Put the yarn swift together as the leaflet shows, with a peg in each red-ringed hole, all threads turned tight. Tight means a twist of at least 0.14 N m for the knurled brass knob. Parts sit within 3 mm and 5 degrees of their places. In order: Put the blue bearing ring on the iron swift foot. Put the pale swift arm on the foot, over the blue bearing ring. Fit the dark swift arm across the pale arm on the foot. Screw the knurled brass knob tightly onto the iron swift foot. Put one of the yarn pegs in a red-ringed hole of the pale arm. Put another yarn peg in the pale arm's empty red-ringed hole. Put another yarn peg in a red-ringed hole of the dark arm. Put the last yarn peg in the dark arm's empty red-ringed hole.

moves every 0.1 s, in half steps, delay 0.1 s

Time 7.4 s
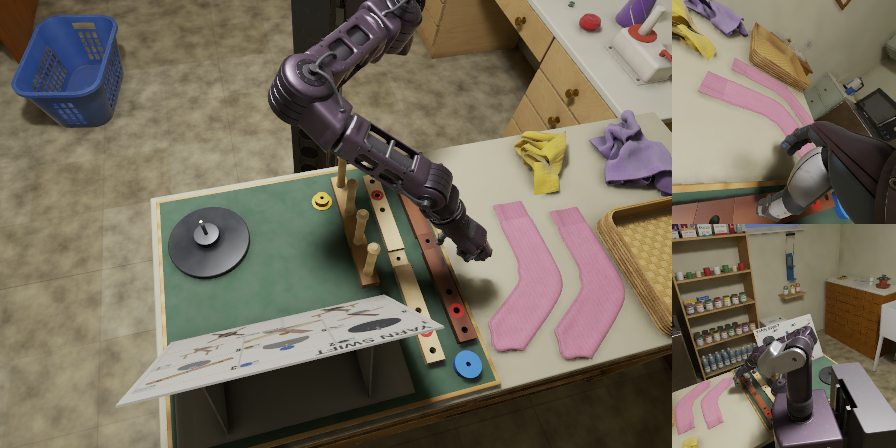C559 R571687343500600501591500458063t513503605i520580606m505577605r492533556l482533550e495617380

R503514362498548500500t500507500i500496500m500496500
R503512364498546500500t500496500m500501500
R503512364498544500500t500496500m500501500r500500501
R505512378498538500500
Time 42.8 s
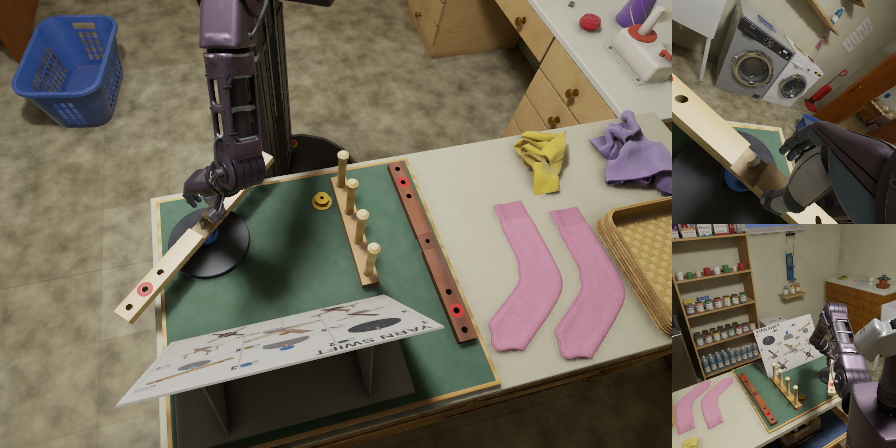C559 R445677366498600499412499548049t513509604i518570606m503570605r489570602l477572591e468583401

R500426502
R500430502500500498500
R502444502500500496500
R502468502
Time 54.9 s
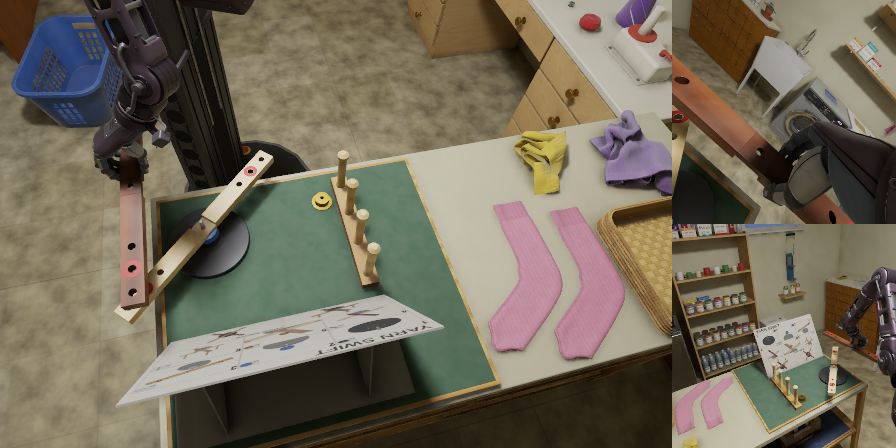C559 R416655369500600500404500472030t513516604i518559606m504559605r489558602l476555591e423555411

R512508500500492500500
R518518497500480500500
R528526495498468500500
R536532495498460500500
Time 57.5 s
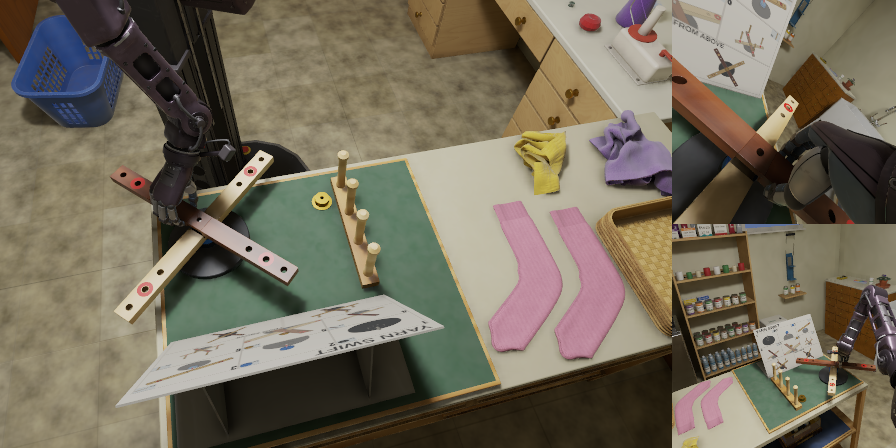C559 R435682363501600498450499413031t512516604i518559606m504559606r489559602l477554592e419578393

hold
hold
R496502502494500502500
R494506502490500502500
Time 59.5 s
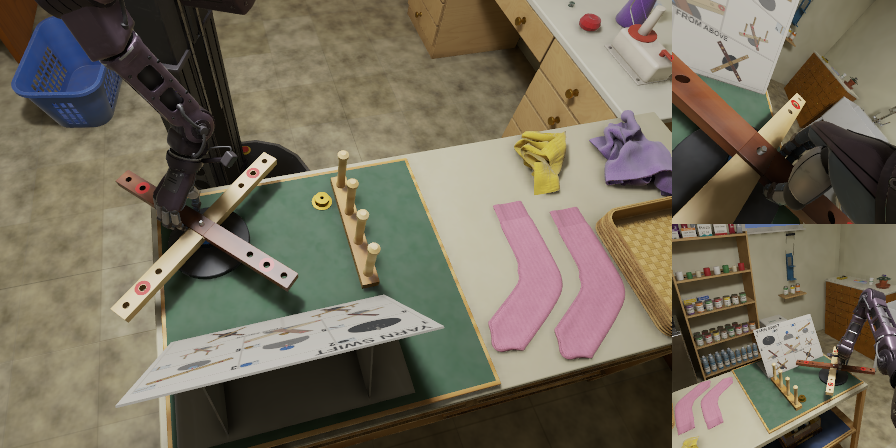C559 R435685363501600498451499413030t513516605i517559606m504559606r490558602l476554592e419581392

hold
R500500502
hold
Rl501499500
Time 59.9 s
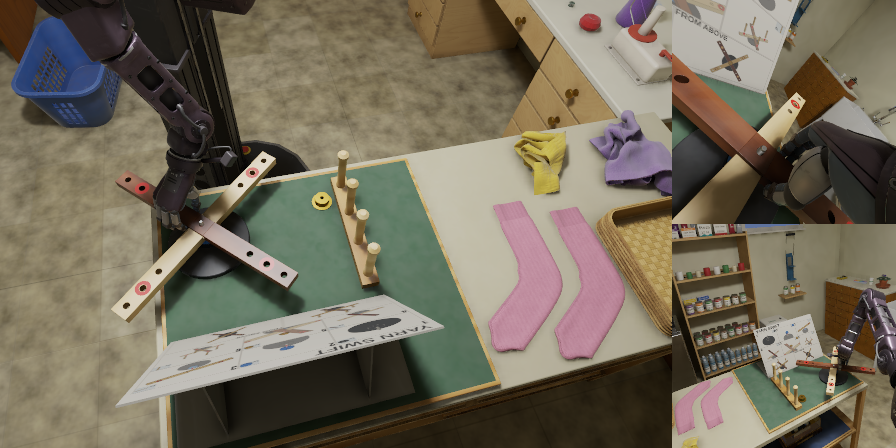C559 R435685363501600498451499413030t513516605i517559606m504559606r490558602l476554592e419581392

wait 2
R500502502
R500504500
hold
R500500502
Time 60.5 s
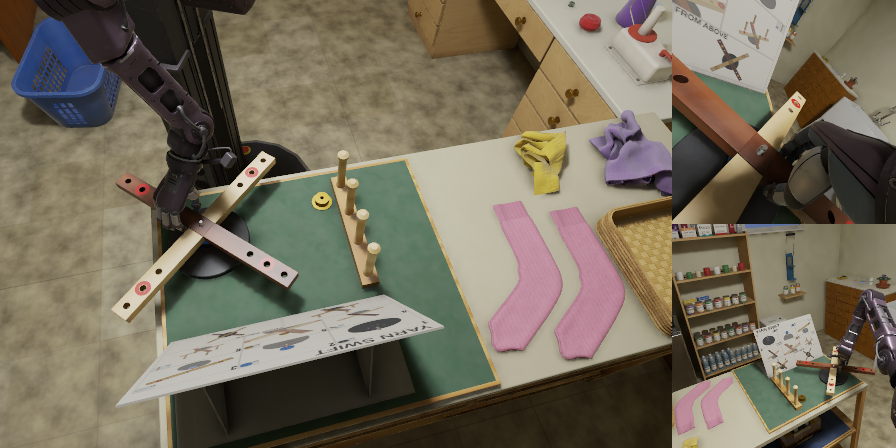C559 R435686363501600498451499413031t513516605i517558606m504559606r490558602l476554592e419581391

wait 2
R500500502t500523494i500488497m500494498r500497499
Rt500508499i500496499m500498499r500499500
Rt500499500i500501500m500501500r500501500l500501500
Rt500497500i500503500m500503500r500503500l500503500
Rt500496500i500505500m500505500r500505500l499506500
Rt500491499i500512499m500511500r500511500l500518500
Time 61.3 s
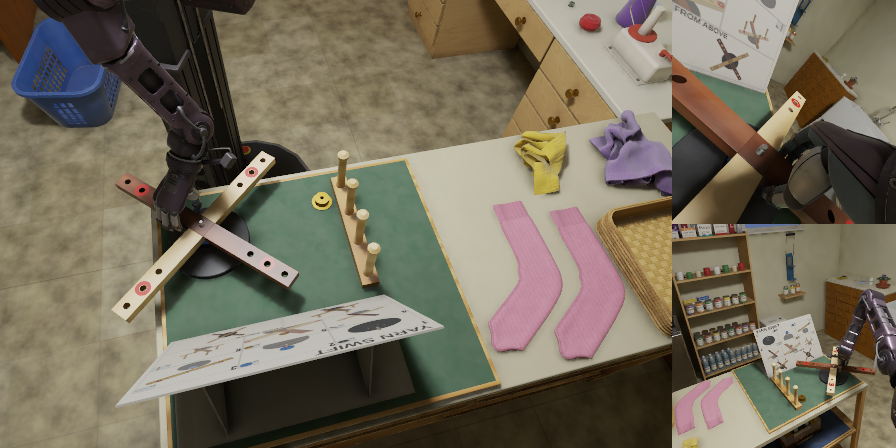C559 R434686363501600498451499413037t513512605i518562606m504562606r490561602l476556592e419582391

Rt500494499i500509499m500508499r500509500
Rt500498500m500505500l502509499
R502496502i500501500m500501500l501503499
R502480502500500502500t500502500i500499500l500501500
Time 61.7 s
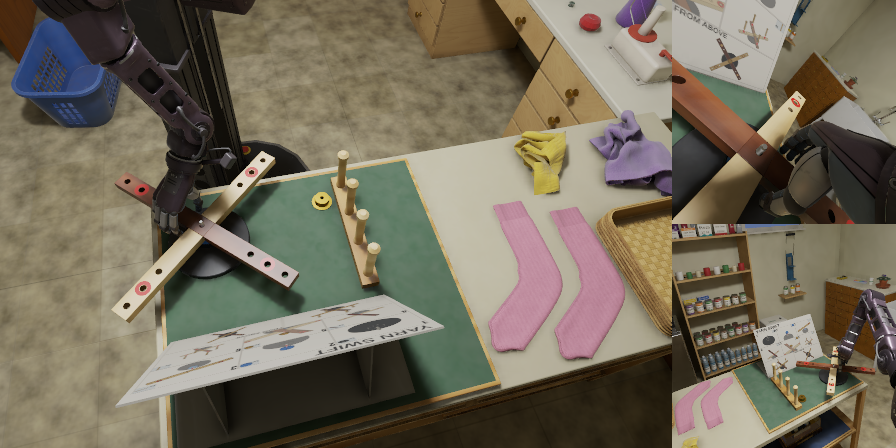C559 R434686363501600498451499413051t513507604i518571605m504570605r490570602l477571591e419581391

R502460502502500502500
R502450502502500502500
R502452502502500502500
R502468500
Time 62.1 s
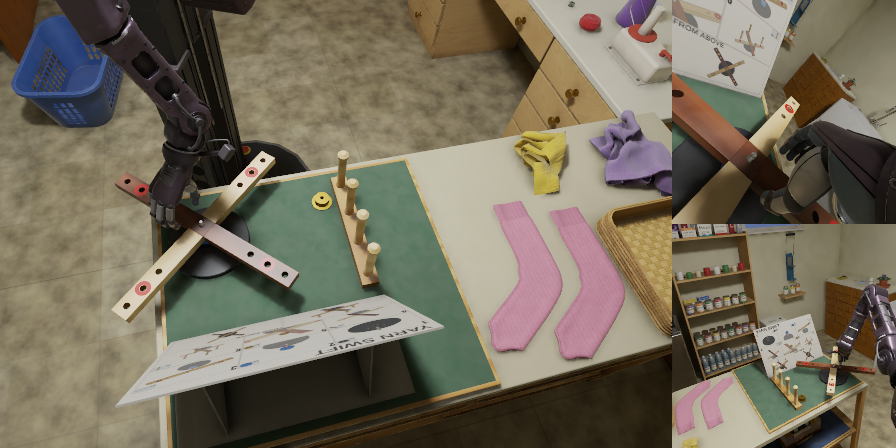C559 R434678363500600499451499413049t513509604i518570605m504570605r490570602l477572592e419574396

hold
hold
R502500502
hold
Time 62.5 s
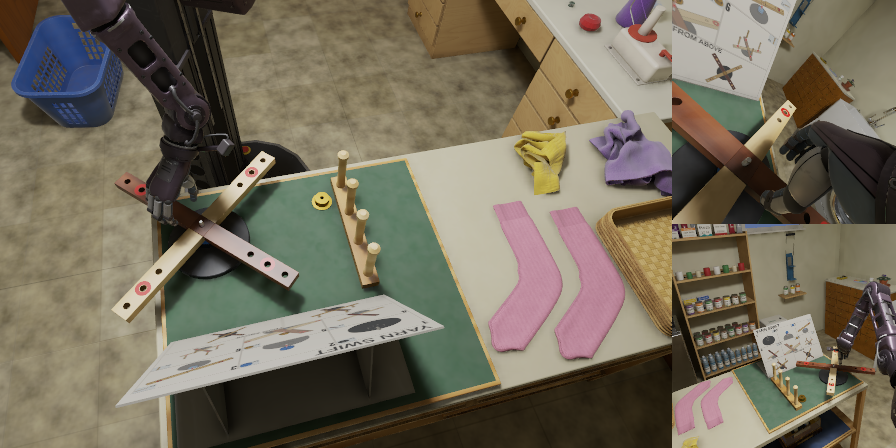C559 R434676363500600500451499413049t513509604i518570605m504570605r490570602l477572592e419572397

Ri500501501
Rt499496501i500506501m500503500r500495499l500498500
Rt499489501i501513501m501510501r500478490l502485499
Rt500484499i502513499m501516500r502465470l505466487
Rt500485498i502512498m502516499r502471459l505465470
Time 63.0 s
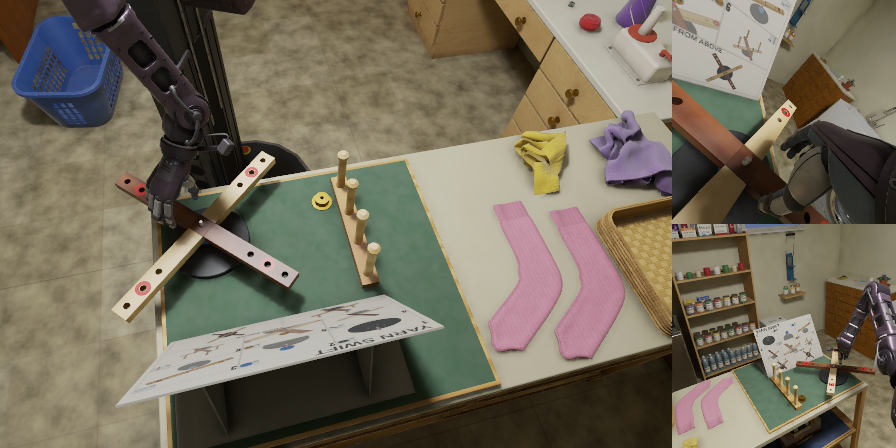C559 R434676363500600500451499413070t512499605i519583606m504579606r490547590l479554590e419572397

Rl504478463
Rl501493474
hold
Rr500500498
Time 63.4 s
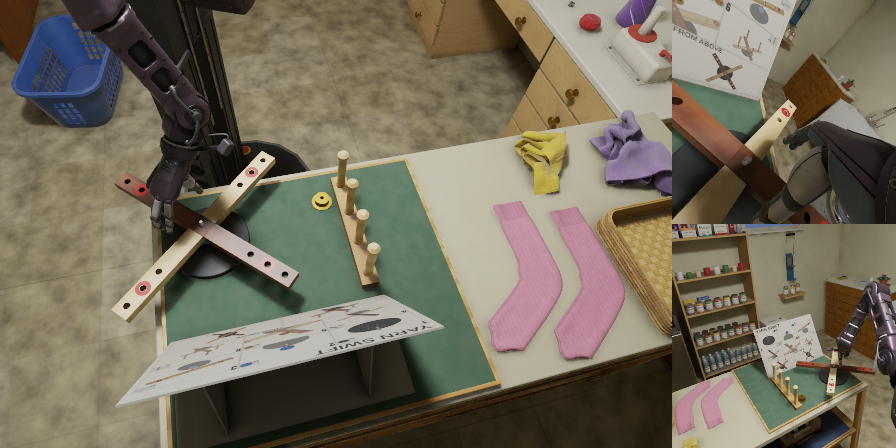C559 R434676363500600500451499413081t512489603i520589605m506589605r492533559l482532553e419572397

Rr500500498l501500498
R508492502500496500500t500517502i500488501m500487501r500501497l500501497
R520478505500490500500e510480510
R542474512500480500500i500488500m500488500
R569484521500468500500t500508499i500491499m500490499
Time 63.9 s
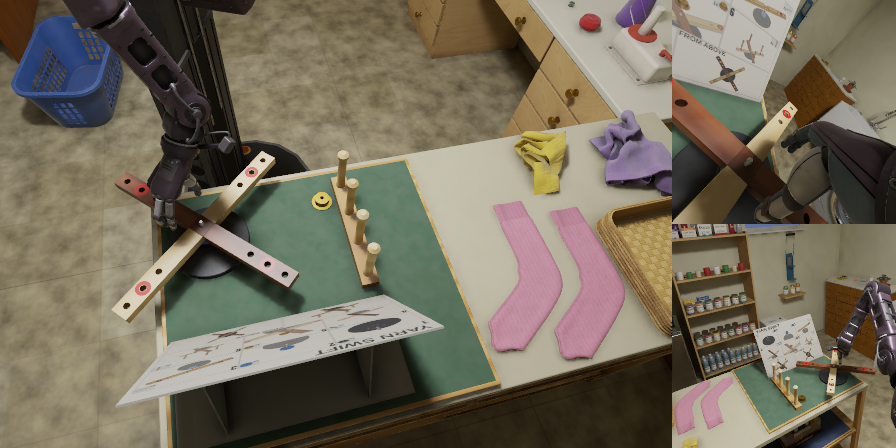C559 R437674363500600500455500411062t512503605i520577606m506578606r492534556l482533550e420570398

R595500528500456500500t501505500i500497500m500496499r500500499
R611516532502448500500t500503500i500497500m500496500r500500499
R619524535502442500500t500509499i500496500m500497500
R621530537500438500500t501517497i499491499m500492499r500500498l501500498
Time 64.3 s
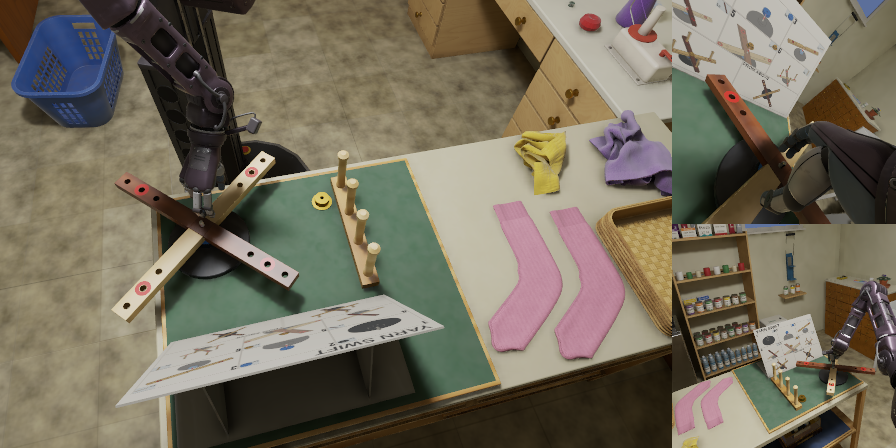C559 R456674369499600500484500401050t513509605i520571605m506571605r492534555l482533550e424575393

R620532541500438498500t500504500i500497500m500497500r500500501l501500500e532564461
R616534543500440498500t500493500i500502500m500501500r500500501
R614534545500444498500t499489501l500500501
R610536544500446498500
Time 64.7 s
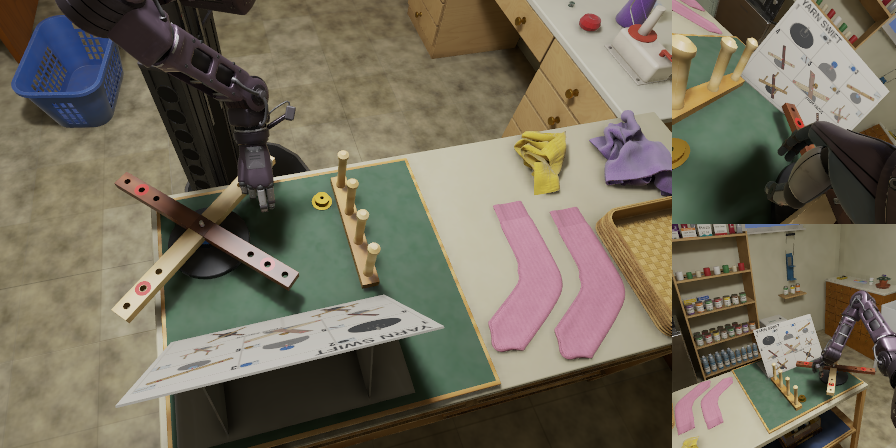C559 R479681377499600500526500404042t513514604i520568605m506568605r492534555l482533550e430590386

R598536542500452498500
R585534537500462498500
R563530531500472498500
R541526522500482500500
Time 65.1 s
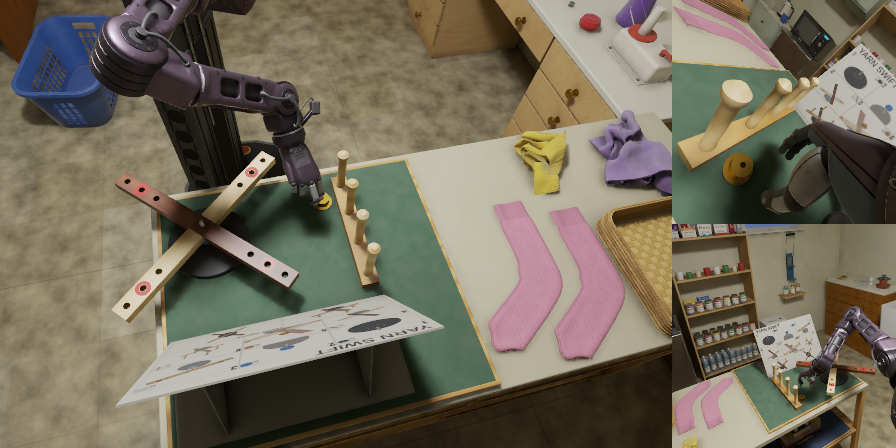C559 R498688384500600500554500416047t512510604i520569605m506569605r492534555l482533550e431612381

R524520513500488500500
hold
hold
hold
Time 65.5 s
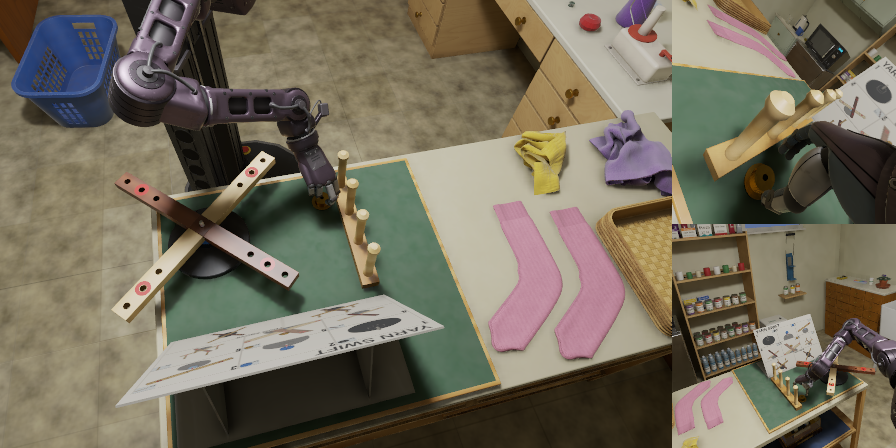C559 R502691386500600500560500420047t512510604i520569605m506569605r492534555l482533550e431619381

hold
hold
R500520504t500501500i500499500m500499500
R502540504
R502548504
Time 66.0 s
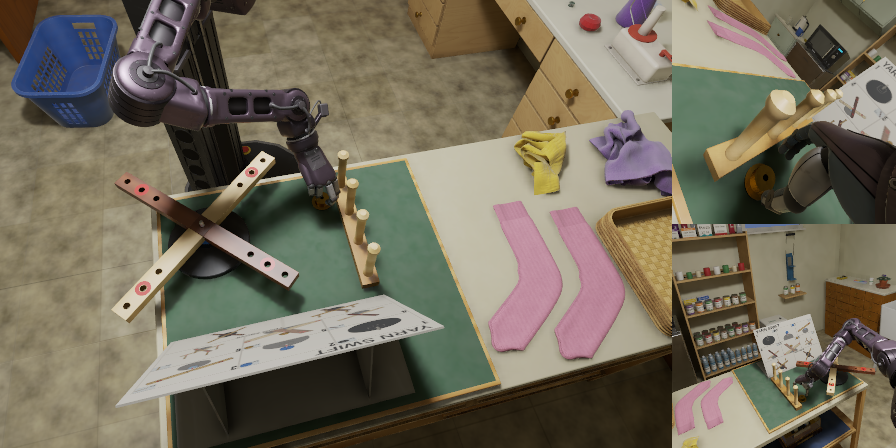C559 R502693387500600500560500420047t512510604i520569605m506569605r492534555l482533550e431623382

R500540502
R500524502
R500508502
R500500502500500498500
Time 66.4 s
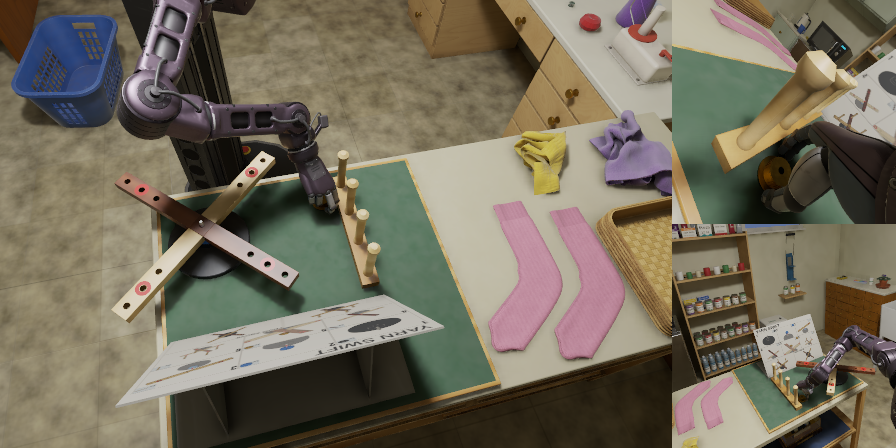C559 R502700387500600500560500420046t512510604i520568605m506568605r492534555l482533550e430628382

hold
hold
hold
Rt500505500i500495500m500496500
hold
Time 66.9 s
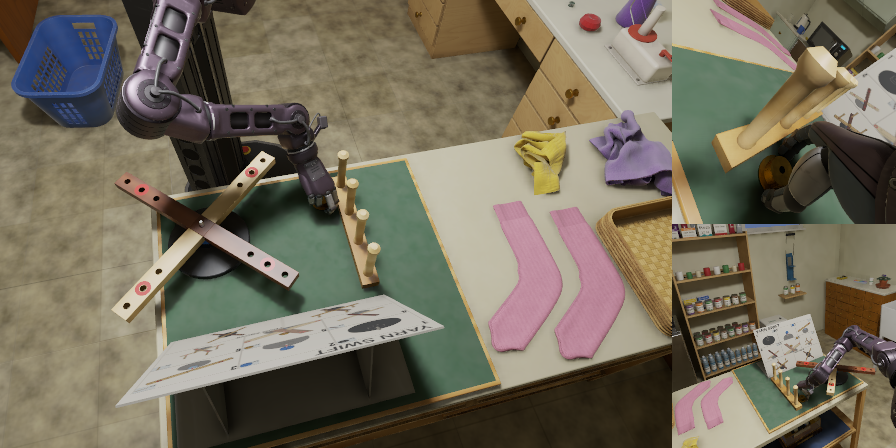C559 R502700387500600500560500420045t512511604i520568605m506568605r492534555l482533550e430628382

Rt500505500i500495500m500496500
Rt500504500i500496500m500496500
Rt500504500i500496500m500496500
Rt500504500i500496500m500496500
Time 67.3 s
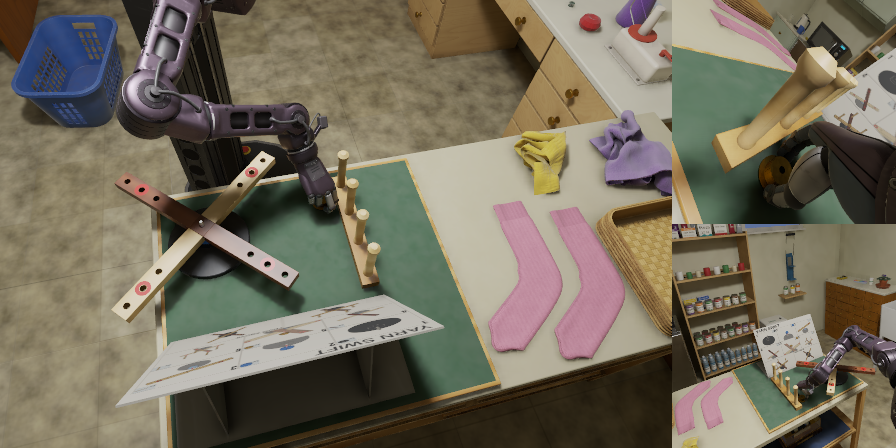C559 R502700387500600500560500420033t512516604i520562605m506563605r492534555l482533550e430628382

Rt500504500i500496500m500496500
Rt500504500i500496500m500496500
Rt500499500i500496500m500496500
Rt500504499i500499500m500499500
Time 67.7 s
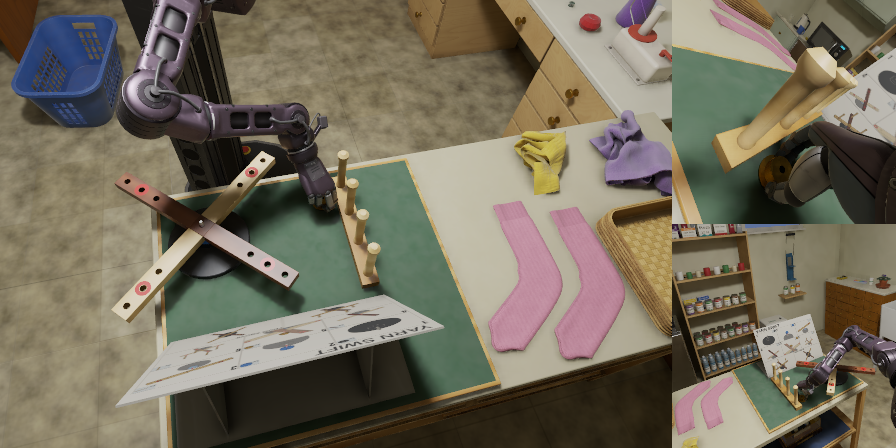C559 R502700387500600500560500420027t512519605i520558605m506559605r492534555l482533550e430628382

Rt501512497i500496499m500497499r500500498l500500499
Rt502521494i499493498m499494497l501500498
R500488502500498500500t502522494i499491498m499492497r500500497
R500466500500496500500i499489497m500491497l501500498
R488444494498484500500r500500498l500500498
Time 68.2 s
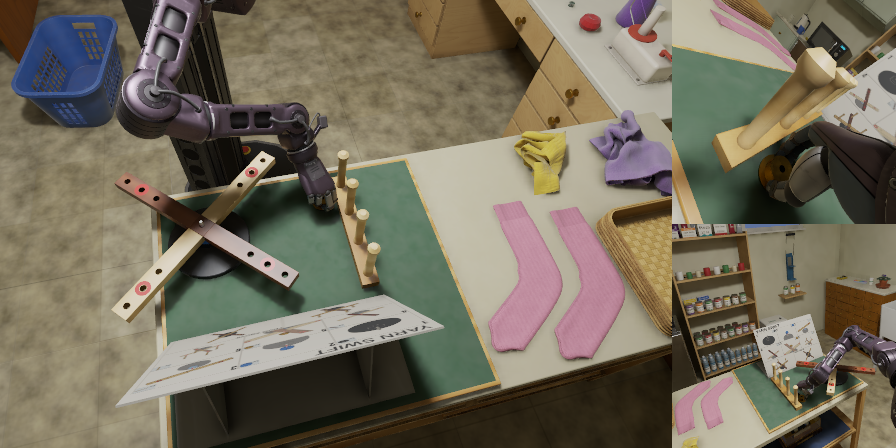C559 R502699387501600500560500420024t512522604i520558605m505558605r492534553l483533548e430624382

R467436485498466500500m500490497r500500498l500500498e512330502
R443438476500452500500r500500498l500500498e503308522
R423444467500442500500
R413454463500436502500r500500498l500501498
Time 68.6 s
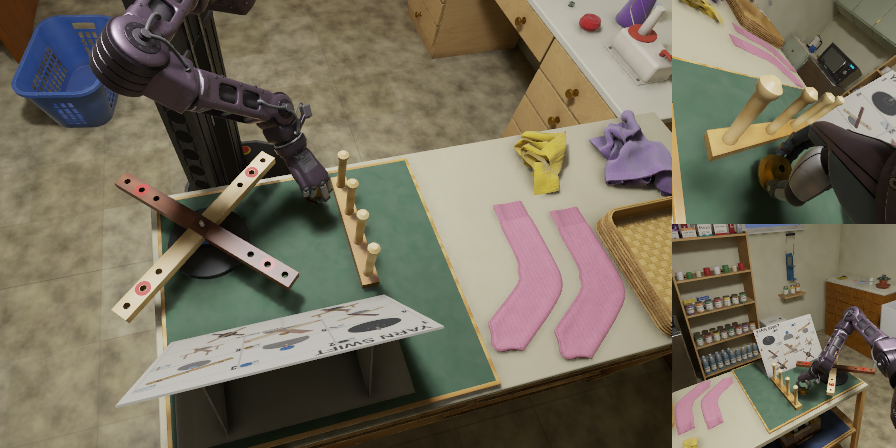C559 R495687383501600499578499438023t512522604i521558605m505557605r492533551l482533546e430591385

R411462462500434502500
R411468464500434502500
R413474467500434502500t503520494r500501499l500501499
R415476467502432502500
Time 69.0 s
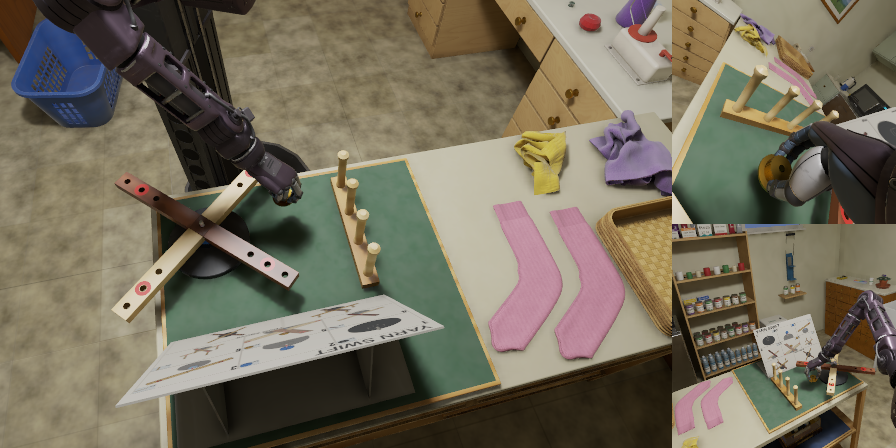C559 R477679375501600499598499478023t512522604i521558605m505557605r492533549l482534544e412584392

R417476465502432502500
R417476463500432502500r500501499l500501499
R415476463500434500500
R419478463500438500500
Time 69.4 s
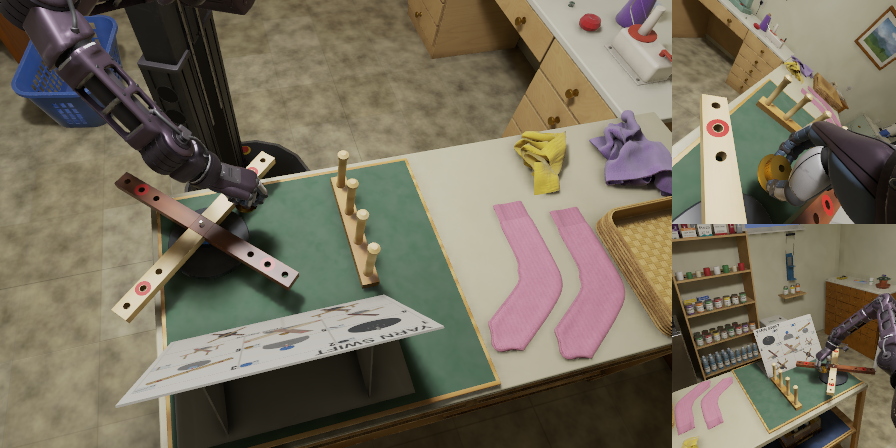C559 R460675367500600500597500524023t513521604i521558605m505557605r492535548l482535543e401591396

R425482465500446500500
R441492472500458500500i498488497m500491497r499501499
R459500480500470500500
R478504489500482500500
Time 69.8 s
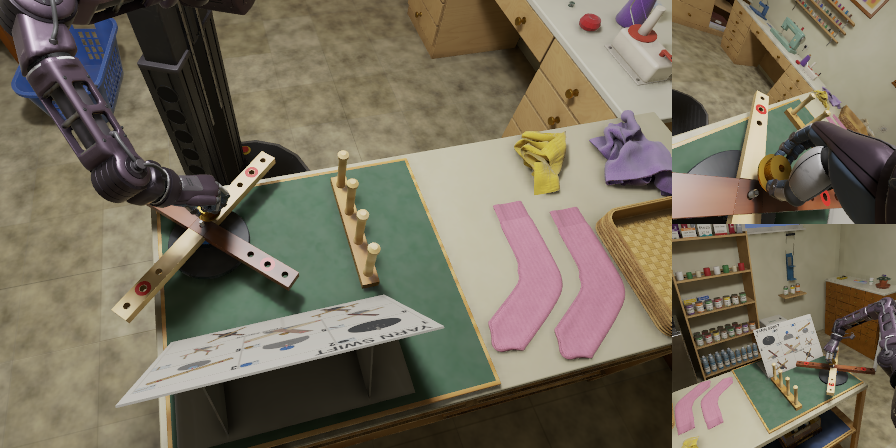C559 R445672360501600500584499555023t513521604i521557605m505557605r491536547l482535543e400595395

R492502496
hold
R504498502498500502500
hold
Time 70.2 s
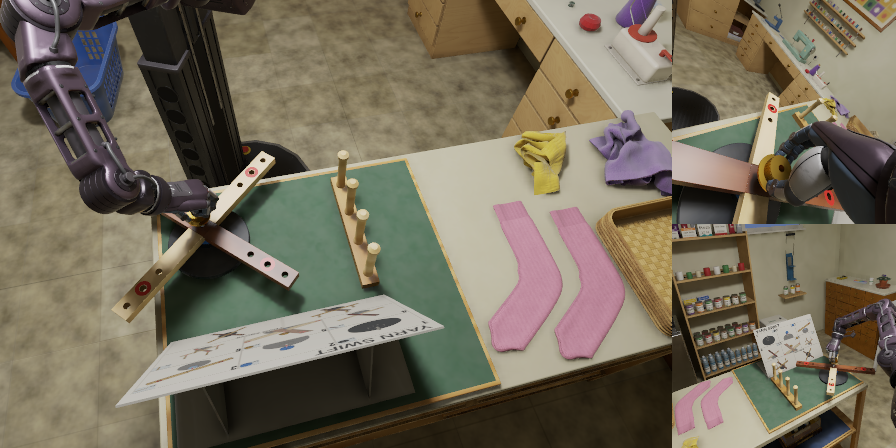C559 R442673359501600501580499559023t513521604i520557606m505557605r491536547l482535543e401595394

hold
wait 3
R504498502
hold
hold
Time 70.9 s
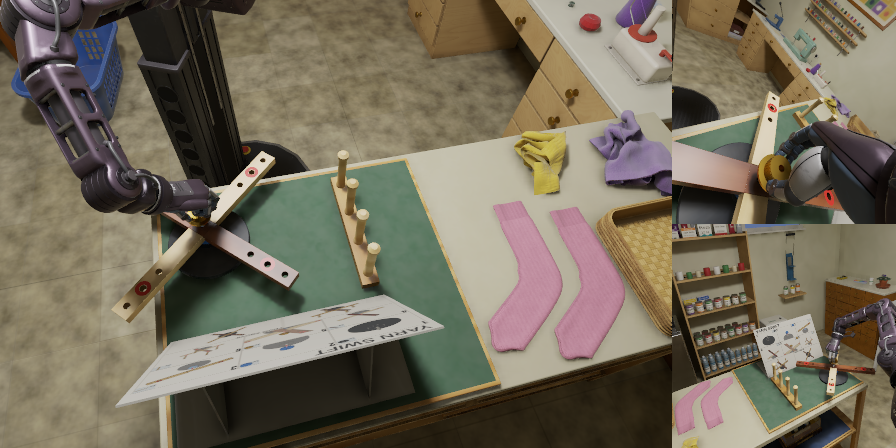C559 R443673359500600500580500559023t513521604i520557606m505557605r491536547l482535543e401595394

hold
R502508500
R500516500
R500518500
R502514502
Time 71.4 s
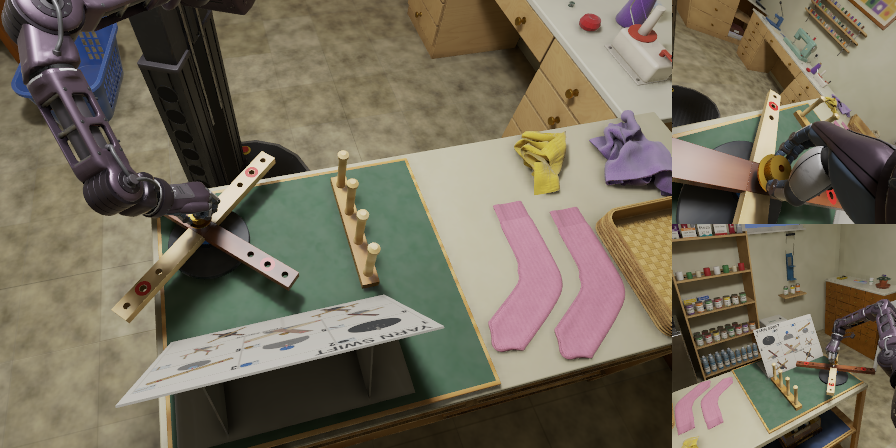C559 R443676359500600500580500559023t513521604i520557606m505557605r491536547l482535543e402597393

R502520504
R502526504
R502520502
hold
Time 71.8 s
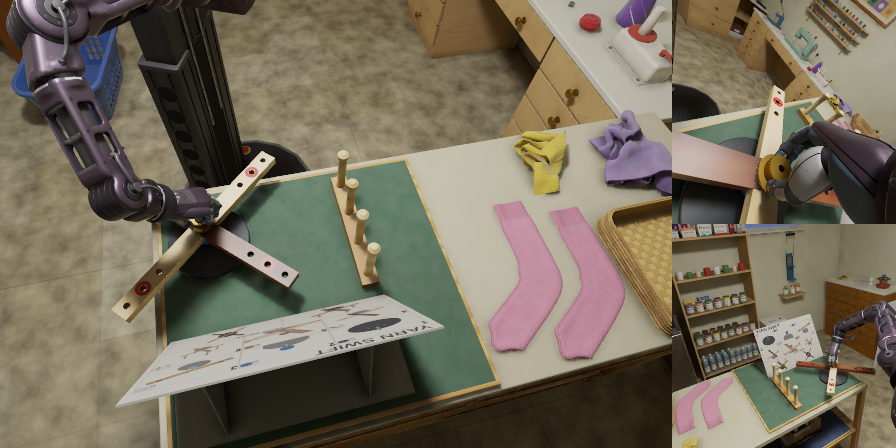C559 R443680359500600500580500559023t513521604i521557606m505557605r491536547l482535543e403599392

hold
R502500502500544500500
R502498502500590500500e455472536
R500498504500614500500
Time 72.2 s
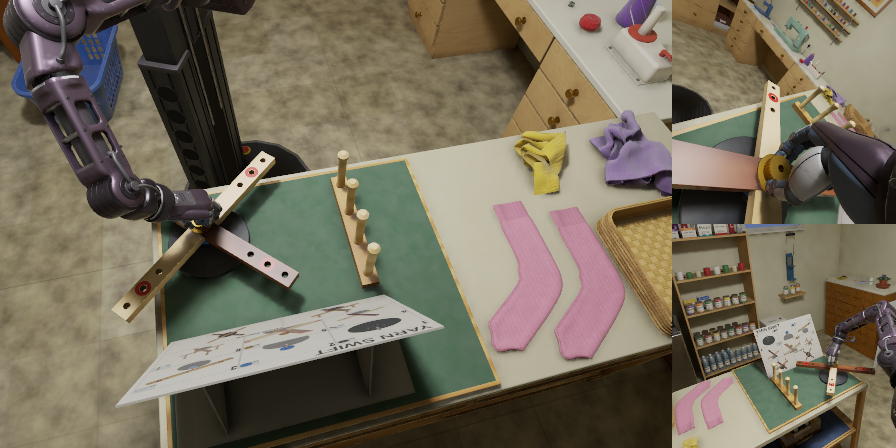C559 R443680359500600500594500535023t513521604i521557605m505556605r491536547l482535543e399596395

R502500504500618500500
R502500504500618500500
R502498504500610500500
R502498506500572500500
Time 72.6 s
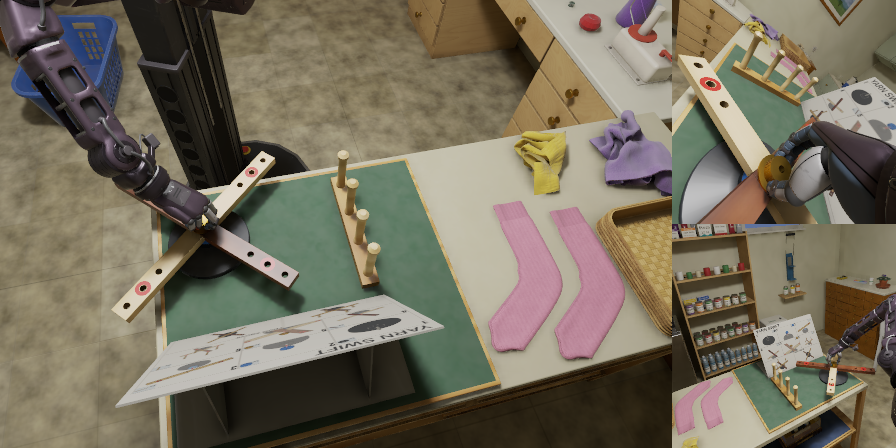C559 R442680359500600500590500456023t512521604i521557605m505557605r491536547l482535543e394587402

R502500504500530500500
hold
R502498504
hold
R506500500t502510497i499494498m500495498
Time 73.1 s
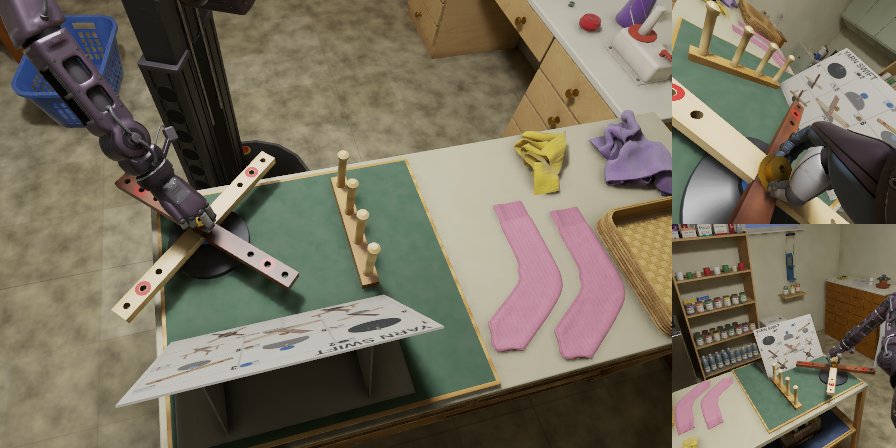C559 R442680359501600500583499444023t511521604i521557606m505557605r491536547l482535543e393586403

R516500497t500499500i500499500m500499500
R524500491t500498500i500502500m500502500
R529500487t500498500i500506500m500505500
R530500491500496500500t502496499i500512500m500511500r500500501l500500501
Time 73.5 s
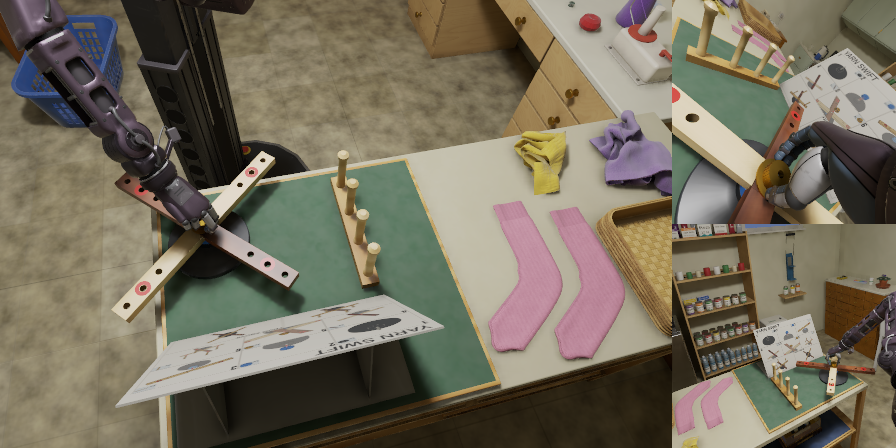C559 R445680358500600500583500445036t509510605i520558605m505559605r491536547l482535543e396586401

R532500503500490500500t503498499i500512500m500511500r501497503l501497503
R534500511500484500500t504503500i500508500r500498505l500499503
R538500509498480500500t505506500r500499503l501499505
R536500501498480500500t503509500r500500502l500500504
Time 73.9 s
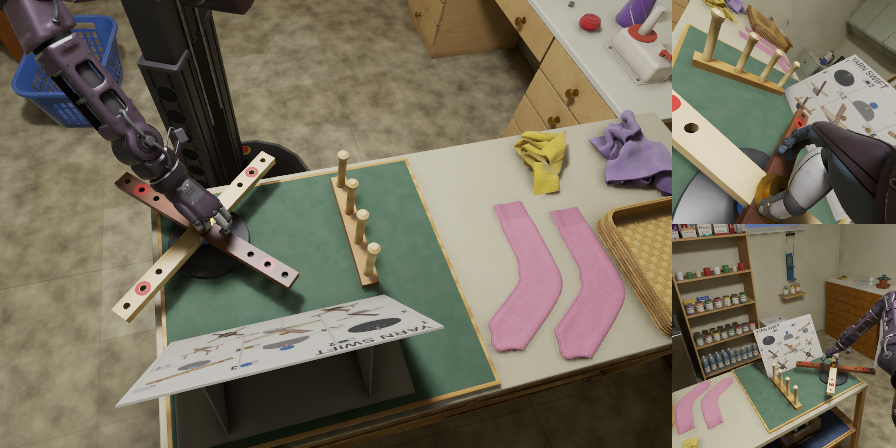C559 R450680359500600500588500452055t514502604i520570605m505569605r491534551l482534546e399586399

R530500491500480500500t501510500r500500502
R521500485500482500500t499510500l500499502
R513500478498482500500t497507500r500500502l500500501
R503500480498482500500t497503500r500500502l501500501
